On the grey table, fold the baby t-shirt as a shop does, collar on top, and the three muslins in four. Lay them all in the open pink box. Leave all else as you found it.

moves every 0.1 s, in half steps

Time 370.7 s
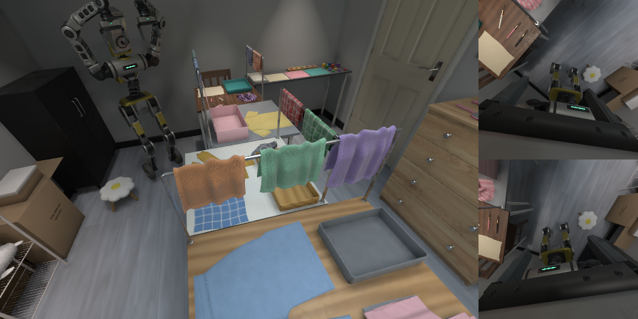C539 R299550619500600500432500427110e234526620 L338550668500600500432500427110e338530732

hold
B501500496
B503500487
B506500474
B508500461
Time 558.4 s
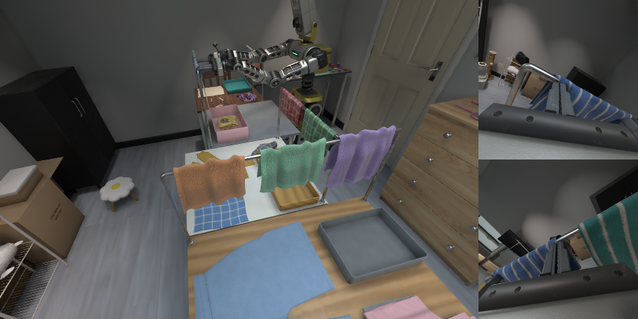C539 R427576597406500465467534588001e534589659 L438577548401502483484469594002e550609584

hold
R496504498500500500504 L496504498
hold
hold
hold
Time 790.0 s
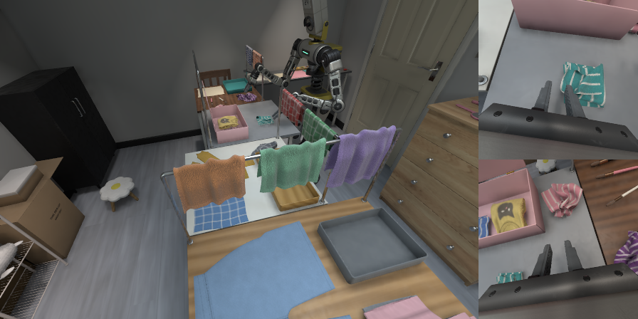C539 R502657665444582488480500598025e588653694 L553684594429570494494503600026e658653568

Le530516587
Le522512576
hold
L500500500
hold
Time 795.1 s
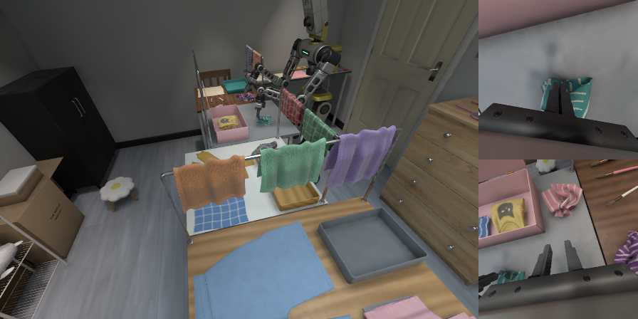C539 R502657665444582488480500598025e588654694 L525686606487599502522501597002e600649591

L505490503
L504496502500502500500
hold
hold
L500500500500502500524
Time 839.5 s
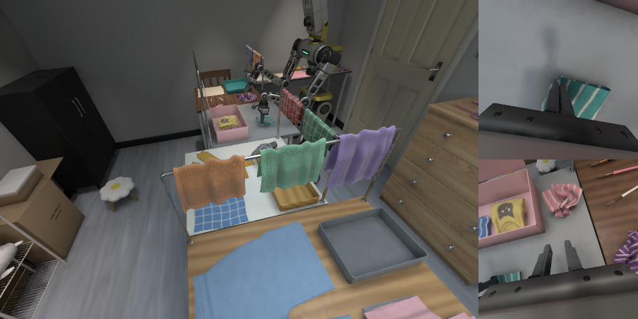C539 R502657665444582488480500598025e588653694 L532694597493600498477500597002e607652592

hold
hold
hold
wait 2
L501500498
L502498496
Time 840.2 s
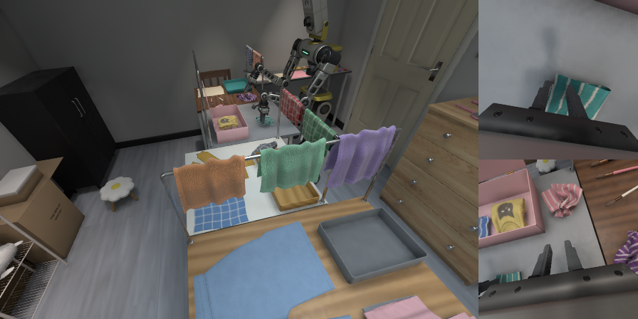C539 R502657665444582488480500598025e588653694 L533694597493600498477500597032e607652592

L501494494
L502486492
L502476492
L504466502497502501500
L504462513495504502500
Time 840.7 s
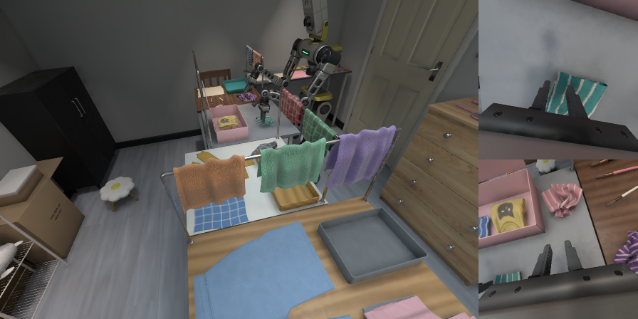C539 R502657665444582488480500598025e588653694 L533688596493600497478501598032e607652591

L504468522495504502500
L507478526493504501500
L506488528493504501500
L506498532496504500500
L506502532496502500500
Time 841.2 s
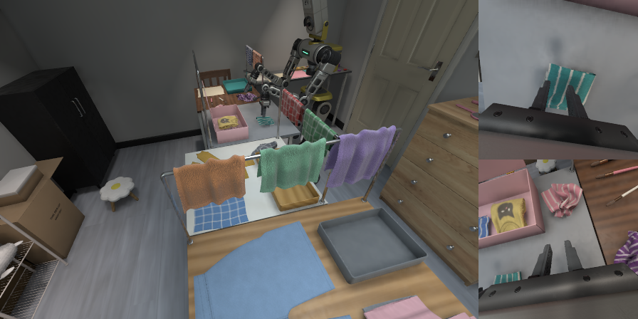C539 R502657665444582488480500598025e588653694 L535684604492599492482506598032e607652595

L507502535495502502500
L507502539496504503500
L506504541496502503500
L505506543495502502500e499498506
L506506546495502502500e493498496
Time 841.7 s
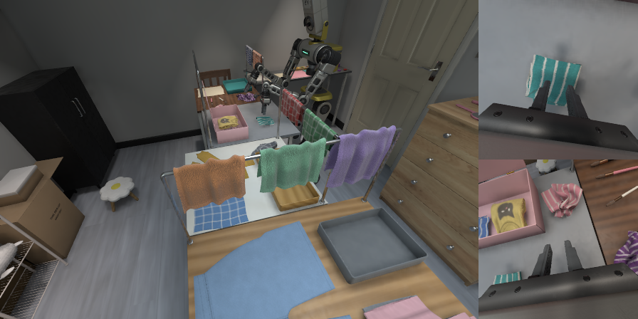C539 R502657666444582488480500598025e588653694 L537685615489599487484511598032e607652599

R500500500 L505508538e492498494
L505508534497500501500e496498504
L503504526
L503504517
L501502507
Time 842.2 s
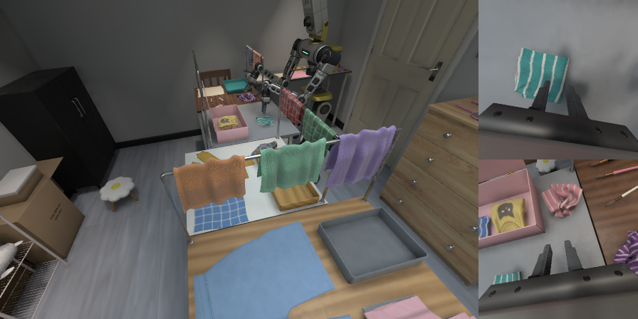C539 R502657666444582488480500598025e588654694 L537686623489598485484513598032e606652600

hold
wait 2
L500506500
L500514500e500500487
L502522501499498502500e497500480
L499526502e500500487
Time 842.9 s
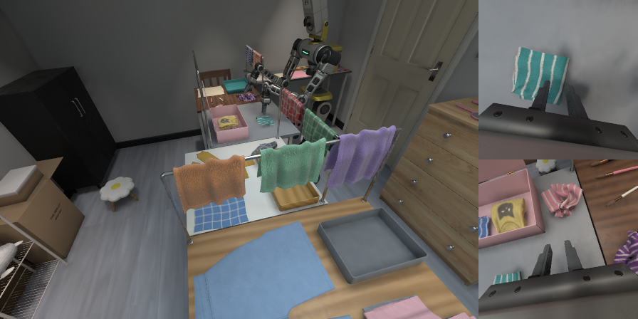C539 R502657665444582488480500598025e588653694 L538689623488598485483513598032e606652598

L501528503500498500500
L501528503
L501530503500498500500
L501528503500498500500
L499522502500498500500
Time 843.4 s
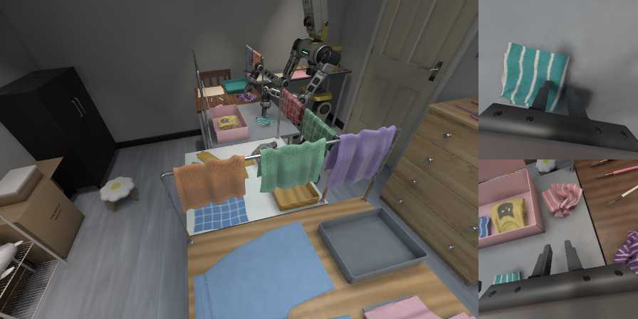C539 R502657665444582488480500598025e588653694 L538697623489598485481513597032e607652598

L499514502
L499506502
L500504500
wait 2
L501504498500500500497
hold
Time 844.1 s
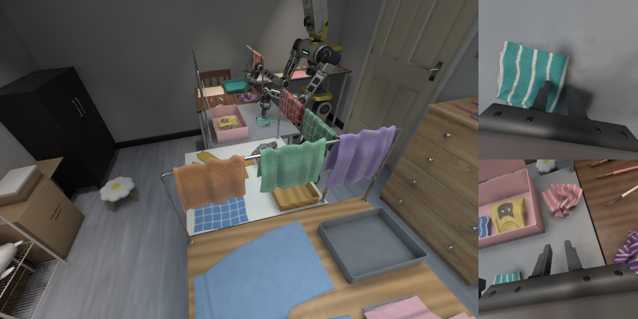C539 R502657665444582488480500598025e588653694 L538699624489598485481513597030e607652599

L502506496
L501506494500500500497
hold
L502506492498498499497
L501506489
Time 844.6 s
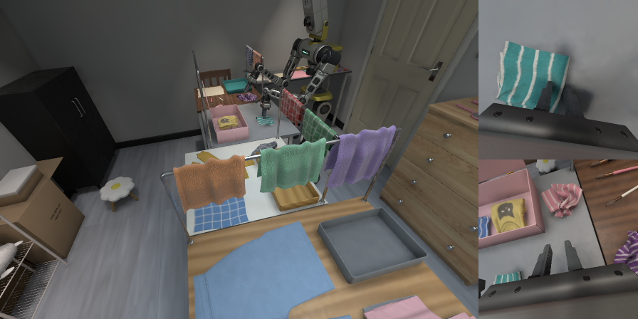C539 R502657666444582488480500598025e588653694 L538699623488598486480512597023e608652598

L501506489498500499497
hold
L503506490498500499497
hold
L502506492498500499497
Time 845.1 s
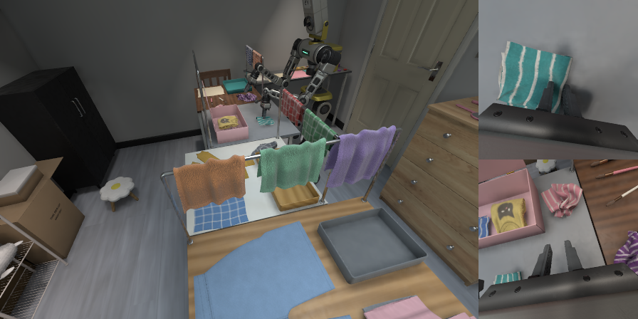C539 R502657666444582488480500598025e588653694 L538699623488598486481511597018e608653598

hold
L501506494498500499497
hold
L500506496498500499497
hold
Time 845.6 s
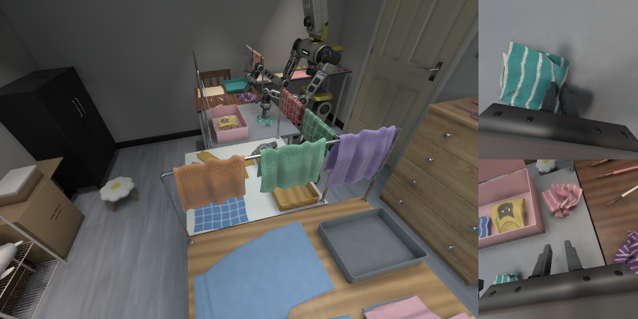C539 R502657666444582488480500598025e588653694 L538699622489598486481512597011e608653597

L502506496498500499497
hold
L501506498498500499497
hold
L500506500500500500500
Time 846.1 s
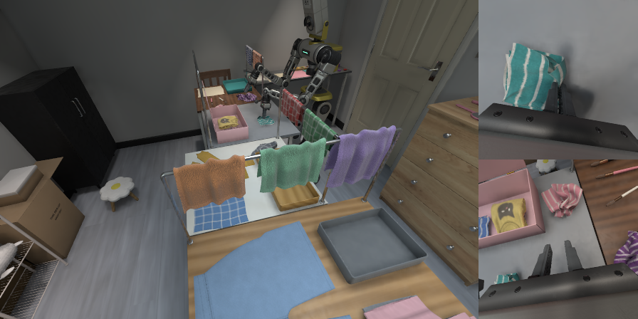C539 R502657665444582488480500598025e588653694 L538699622489598484480513597004e608652598

hold
L501504498500500500497
L499500497
L500492496
L499480493502500501500
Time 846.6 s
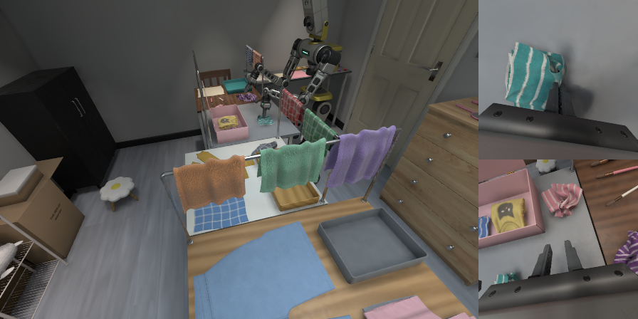C539 R502657666444582488480500598025e588653694 L538698621489598485480513597003e608653597

L497468492504500502500
L496458489503500504504
L494452481502500505500
L493448474502500505500
L493444470503500508500
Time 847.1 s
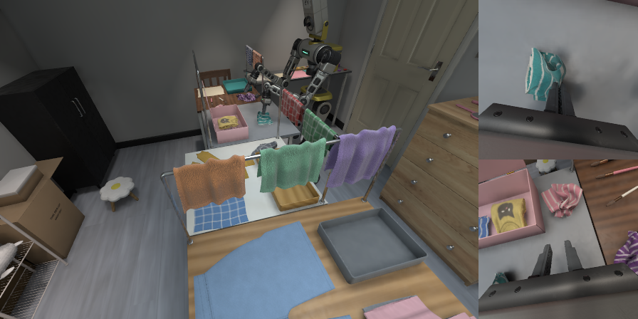C539 R502657665444582488480500598025e588653694 L537685616484598487480509598003e608653594

L491444469504502511500
L489448465504502511500
L486448466504500511500
L484446470504500511500
L481444470503500513500
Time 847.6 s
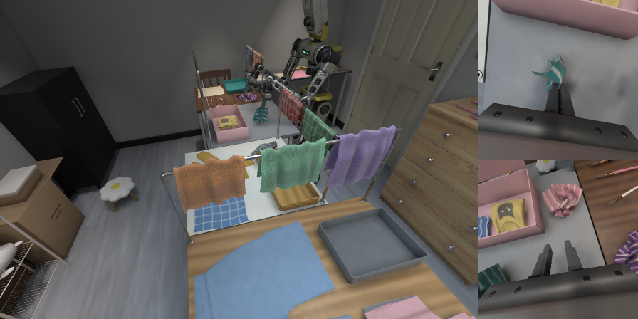C539 R502657665444582488480500598025e588653694 L533670607473596491480504598003e606652588

L478446469502500514500
L476448472503500513500
L474446476503500513500
L472448479498500513500
L469450482498500513500
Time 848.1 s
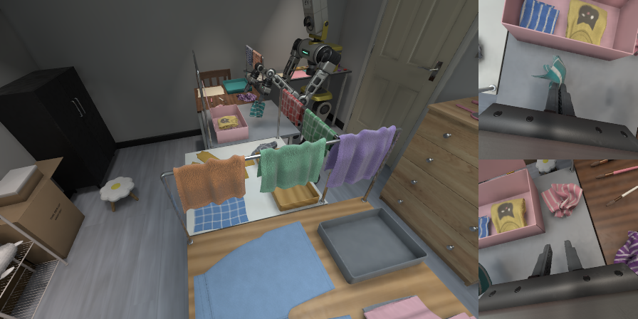C539 R502657665444582488480500598025e588653694 L526655600462592492480501598003e601648584

L464450482498500513500
L463452481498500513500
L462452483496500512500
L461454485496500512500
L462458487499500511500
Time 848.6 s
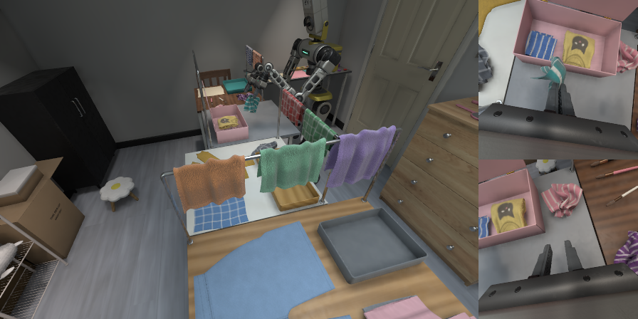C539 R502657666444582488480500598025e588653694 L515641595452587489480501598003e593642582

L465464489499500511500
L471470492498500508500
L476478495497500505500
L484486496
L492492498501500503500
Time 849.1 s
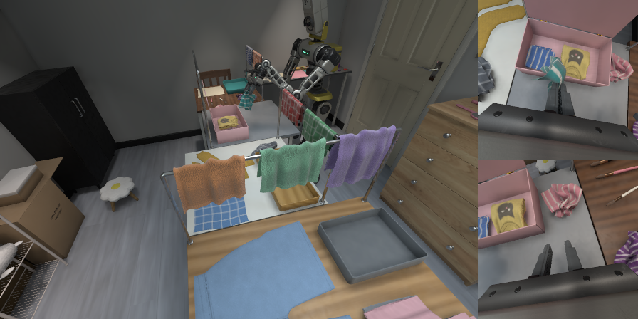C539 R502657666444582488480500598025e588653694 L509635593447584488480501598003e588638581

L497498501
hold
hold
hold
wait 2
L495500497499500497500
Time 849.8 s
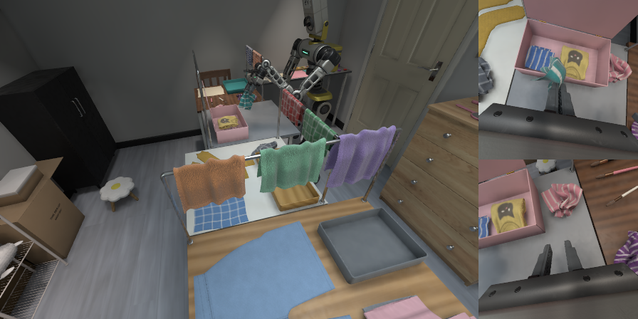C539 R502657665444582488480500598025e588653694 L509635594446584489480500598003e588638581

L489500495501500494500
L481502493501500489500
L474502489500500487500
L471504487501500485500
L470504485502500483500
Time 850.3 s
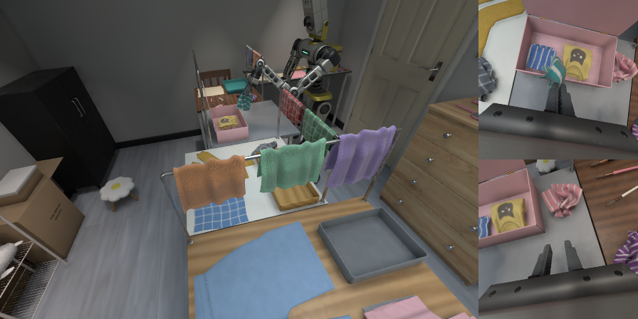C539 R502657666444582488480500598025e588653694 L503636591456589489480502598003e582631582

L472504484503500481500
L476504486503500481500
L478504486502500483500
L480504486500500482500
L481506484500498482500
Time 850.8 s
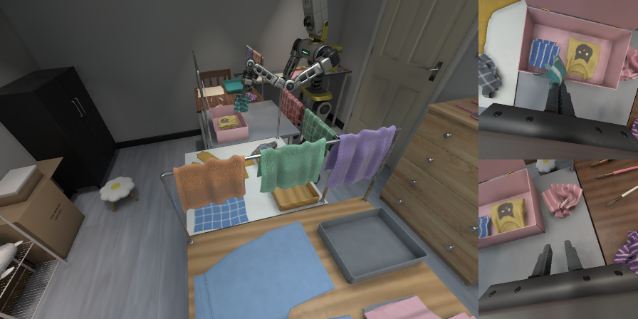C539 R502657665444582488480500598025e588653694 L496637587473596491480504598003e574619583

L484506483502498483500
L488506485502500483500
L491504487501500485500
L494502490499500488500
L498502495499500493500
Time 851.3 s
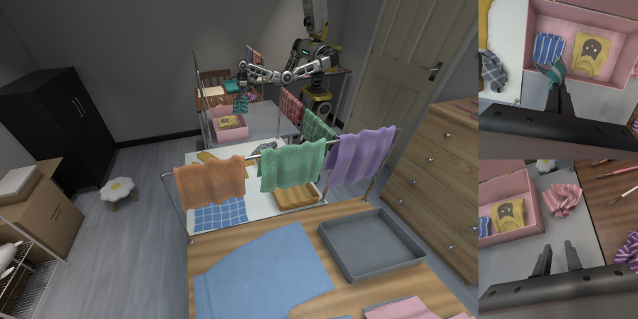C539 R502657666444582488480500598025e588653694 L493639583488599492480506598003e569606584

L499502497
hold
hold
hold
hold
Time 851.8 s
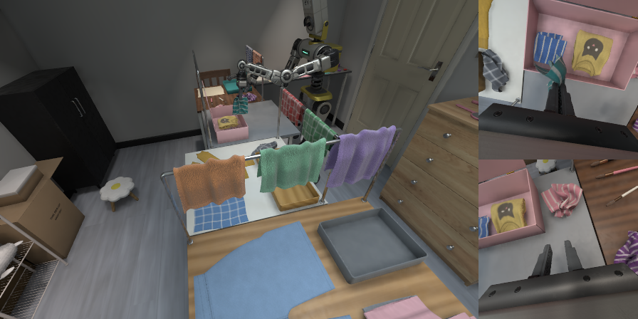C539 R502657666444582488480500598025e588653694 L493639583489599492481506598003e568605584

hold
hold
hold
hold
hold
B504500500
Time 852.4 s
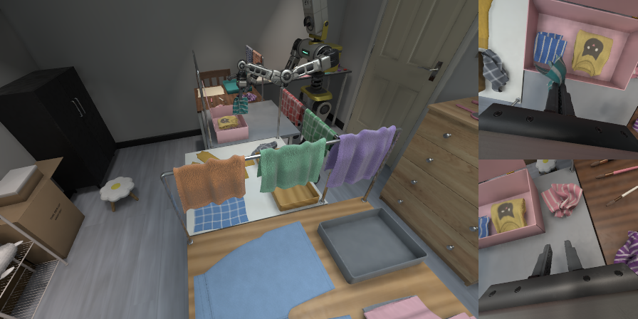C539 R502657665444582488480500598025e588653694 L493639583489599492481506598003e568605584

B516500500
B531500500
B539500500
B537500500
B525500500
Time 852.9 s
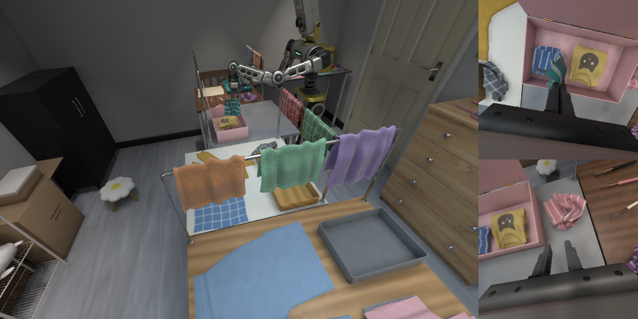C539 R486658662444582488480500598025e573653691 L478639579490599492480506598003e553605581

hold
hold
hold
hold
hold
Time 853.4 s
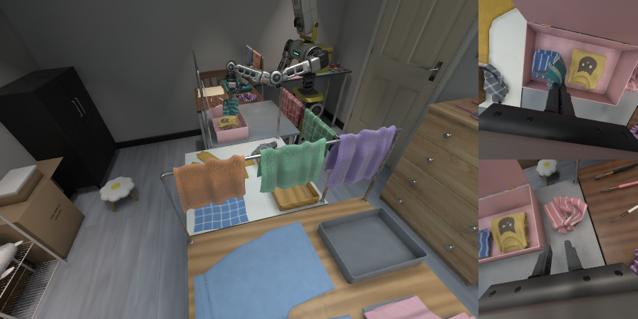C539 R485657662444582488480500598025e571653690 L476639579489599492481506598003e551605581

hold
hold
L500500500
hold
hold
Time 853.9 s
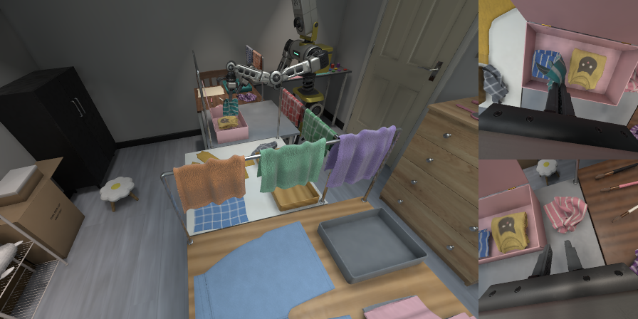C539 R484657662444582488480500598025e570653690 L476639579489599492481506598003e551605581

hold
hold
hold
hold
hold
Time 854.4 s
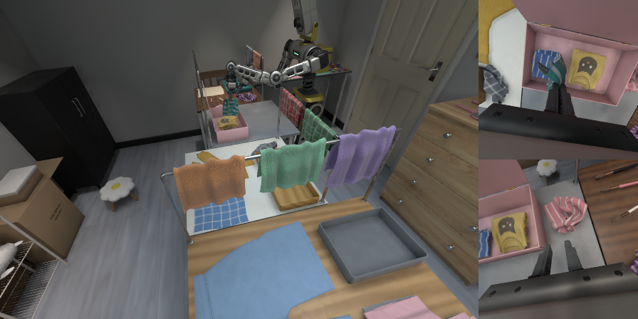C539 R484657662444582488480500598025e570653690 L476639579489599492481506598003e551605581

hold
hold
hold
L501504498
L501510494
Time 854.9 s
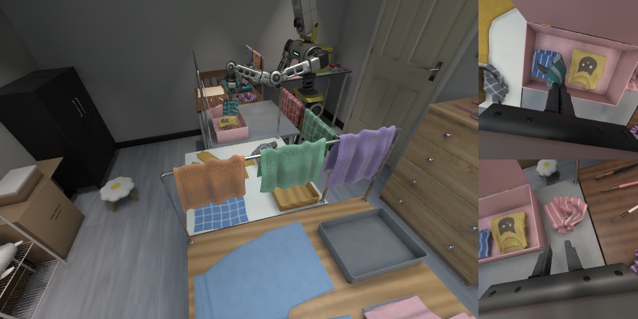C539 R484657662444582488480500598025e570653690 L476639579489599492481506598003e551605581

L502520487499500502500
L503528481496500503500
L505532478495500502500
L505534476495500502500
L505536476495500502500
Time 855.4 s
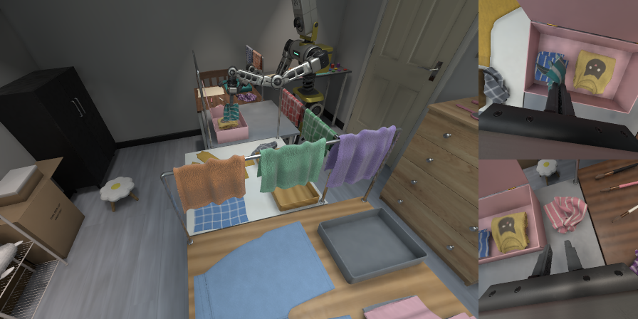C539 R484657662444582488480500598025e570653690 L477647574487599489481509598003e554611578

L505538476493500501500
L505536478491500500500
L503536477490500502500
L504536475488500501500
L506536474487500500500
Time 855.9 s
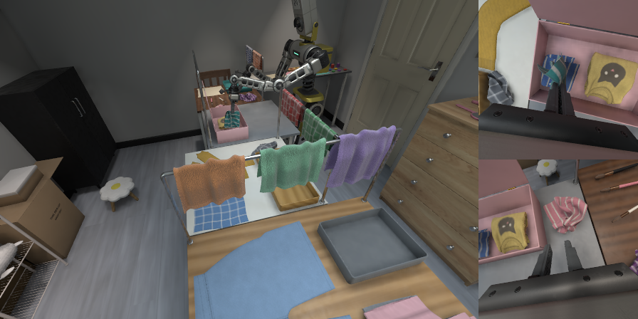C539 R484657662444582488480500598025e570653690 L478657567487597480480517597003e556617576

L505532476487500500500
L504528479487500500500
L503522486488500501500
L502514492493500501500
hold
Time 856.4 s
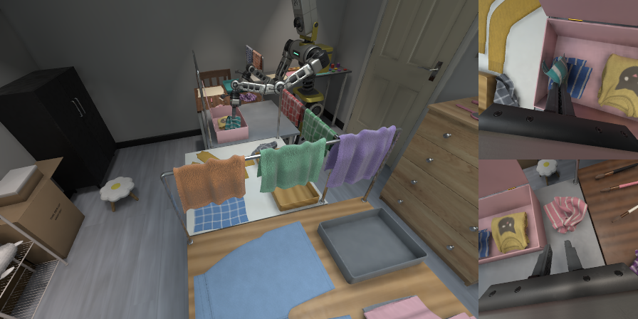C539 R484657662444582488480500598025e570653690 L479664562487594470480527594003e558621575

hold
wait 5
L502500496498500499500
L504500493496500498500
L504500488494500499500
L504500484491500500500
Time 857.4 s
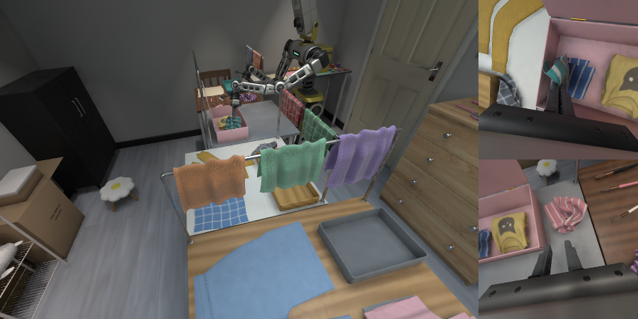C539 R484657662444582488480500598025e570653690 L480664561487594467481530593003e559621575

L503504481489500499500
L503506481488500496500
L502508487490500497500
L501510498492500498500
L499518506494500499500
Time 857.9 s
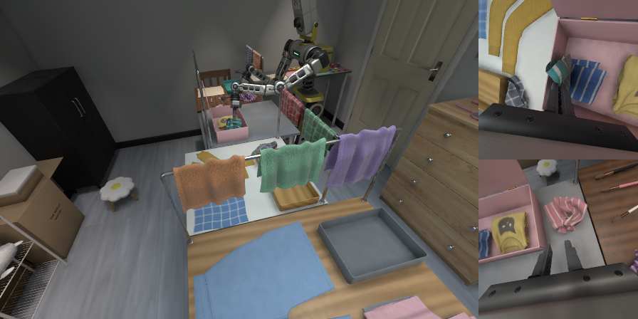C539 R484657662444582488480500598025e570653690 L481666557489590459481539590003e558621575

L497522514
L496520521
L495516522
L495514522499502502500
L495512524501502503500
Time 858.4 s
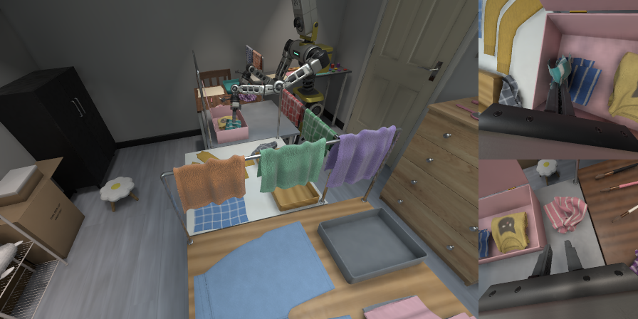C539 R484657662444582488480500598025e570653690 L479671562488590457482540590003e558621579

L496514525
L495514522504500502500
L495514522
L495516522504500502500
L496516521504500502500
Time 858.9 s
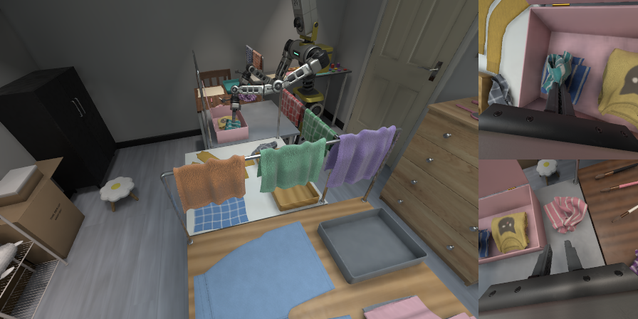C539 R484657662444582488480500598025e570653690 L478675569487590460481538591003e557621583

L497518519504500500500
L496516516504500500500
L496510512504500502500
L498506508
L500504504502500501500
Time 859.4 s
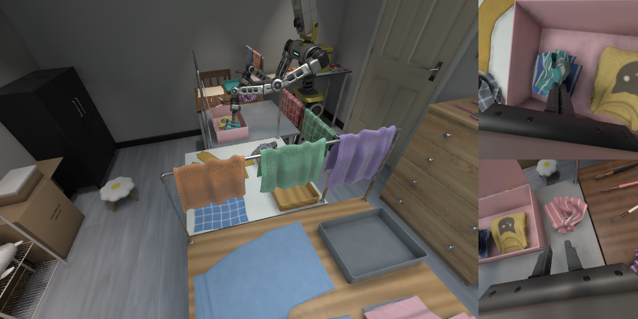C539 R484657662444582488480500598025e570653690 L477679573486592463481535592003e556620586

L499502502
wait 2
L500500500
hold
L500502504
L498506508502500501500
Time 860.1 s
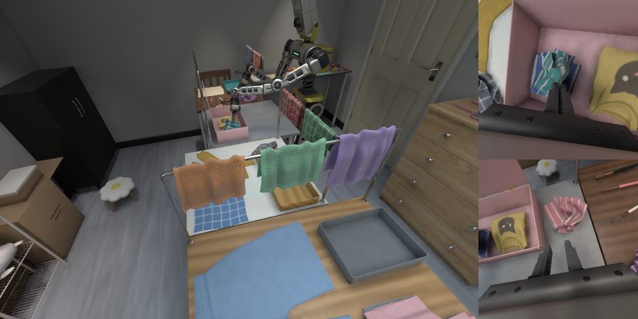C539 R484657662444582488480500598025e570653690 L477679573486592463481534592003e556620586

L496510512504502502500
L497514514504502504500
L498516517506500505500
L496516516507500504500
L496516516507502504500
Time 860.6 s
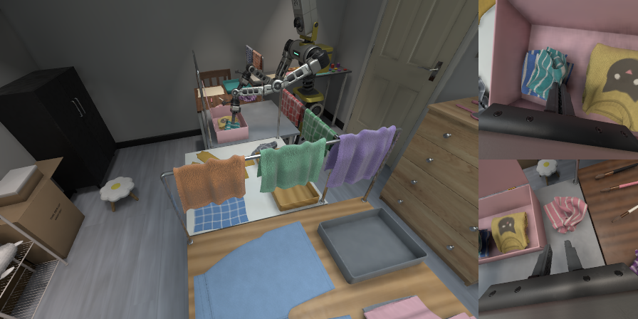C539 R485657662444582488480500598025e570653690 L476683577483593468481529594003e557621587

L497516514509502505500
L498516513509500505500
L497516510509500505500
L498512508509500505500
L500508504
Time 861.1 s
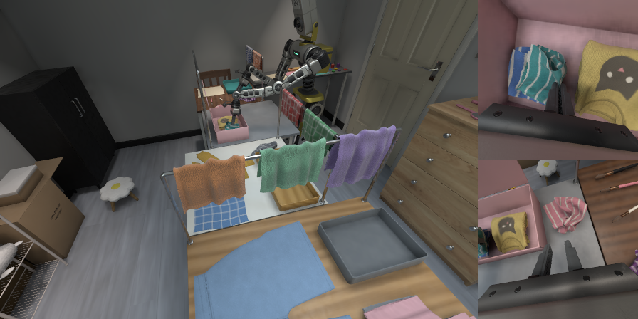C539 R484657662444582488480500598025e570653690 L476687581478595476480520596003e559624587

L499504502502500501500
hold
hold
hold
L500500500500500500523
hold
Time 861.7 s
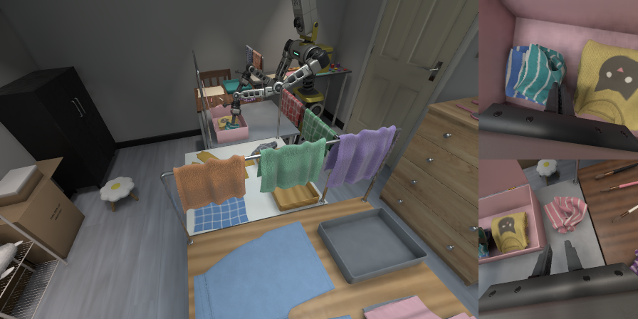C539 R484657662444582488480500598025e570653690 L476687581478595476480519596008e559624587

hold
hold
hold
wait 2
L502496501
L501492503
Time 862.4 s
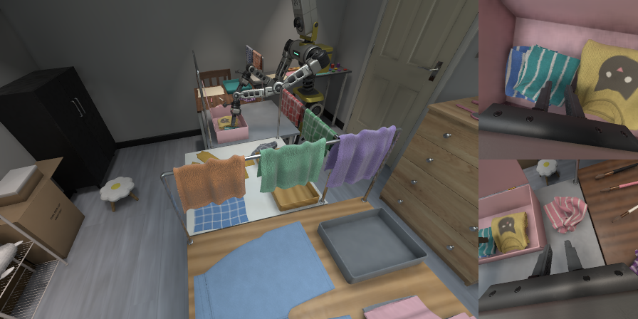C539 R484657662444582488480500598025e570653690 L476687581478595476480519596026e559624587

L502486505502500501500
L502476510
L504466509503502504500
L504456509504502506500
L507452508505500507500
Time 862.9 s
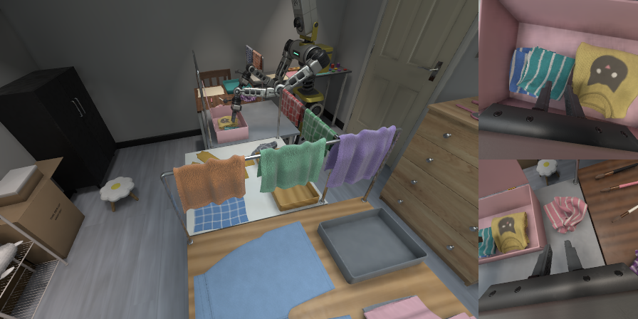C539 R484657662444582488480500598025e570653690 L477679583475594479480517597026e562628585

L507448508505500507500
L510448507507502508500
L513450505506502510500
L518452505504500509500
L524452505504500509500
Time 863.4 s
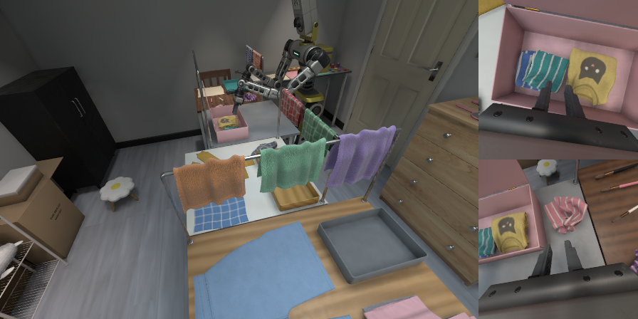C539 R484657662444582488480500598025e570653690 L480665585467593484480510598026e567634581

L530452506504500509500e522520482
L535456506504500511500
L527472505
L510490503
L500498500500500500500
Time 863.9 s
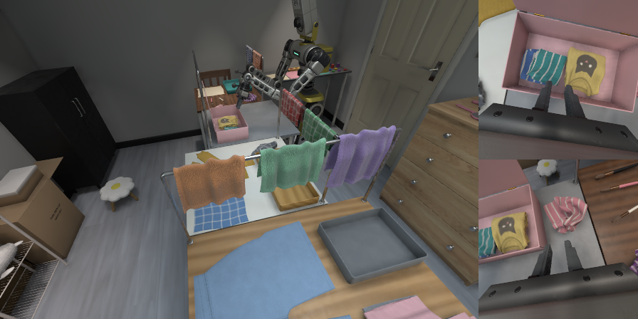C539 R485657662444582488480500598025e570653690 L487656586460591486480506598026e571638578

hold
L500500500
L514492503501500503500
L532480507503500508500
L544478506504500511500
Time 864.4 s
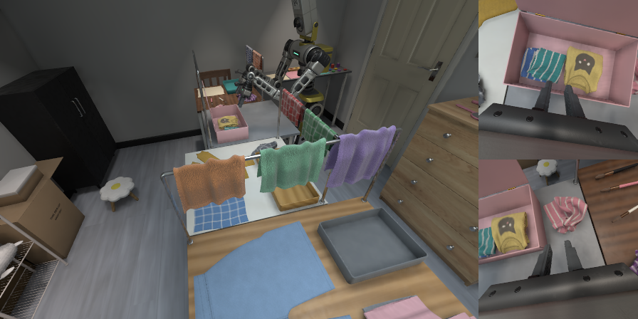C539 R484657662444582488480500598025e570653690 L491653587456589488480504598026e574640577

L546482506502502510500
L547488504503502508500
L548492502503500508500
L545494500501500507500
L536496500500500504500
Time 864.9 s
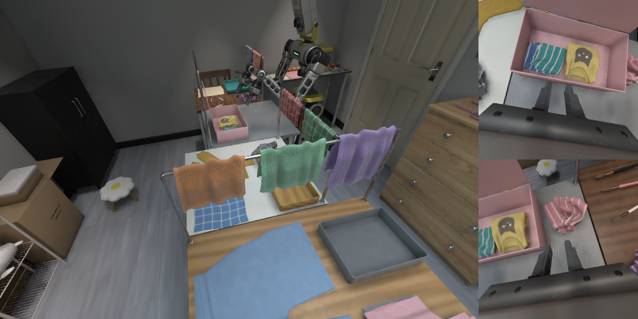C539 R485657662444582488480500598025e570653690 L504650588449585489480501598026e584648575

L525498499501500503500
L516500499
L509502500
hold
hold
